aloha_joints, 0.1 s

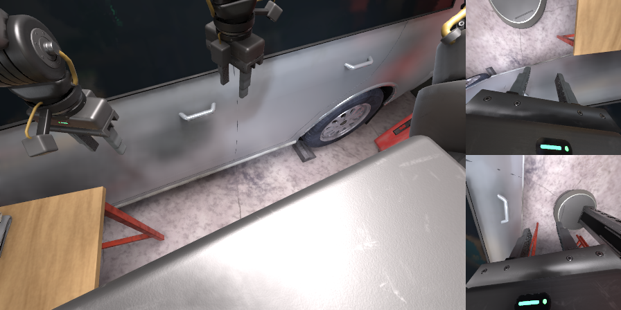R joints 134 24 -124 121 -59 27 72, 453 -190 301, 0 0 -100, -94 -34 0, 50. L joints 125 15 -114 121 -61 22 162, 433 110 271, 0 0 -100, 53 85 0, 50. Torso joints 756. Base. Head -25 60. Camera 115 -28 634, 45 -21 -87, -42 -91 0
[2.188, 0.261, -1.992, 2.110, -1.056, 0.388, 2.831, 0.46, 2.331, 0.421, -2.159, 2.106, -1.026, 0.473, 1.264, 0.45, 0.756, 0.000, 0.000, 0.000, -0.438, 1.047]

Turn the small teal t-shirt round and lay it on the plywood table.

[2.187, 0.262, -1.993, 2.109, -1.056, 0.387, 2.829, 0.46, 2.330, 0.419, -2.159, 2.104, -1.026, 0.473, 1.264, 0.45, 0.756, 0.001, 0.000, 0.005, -0.437, 1.046]
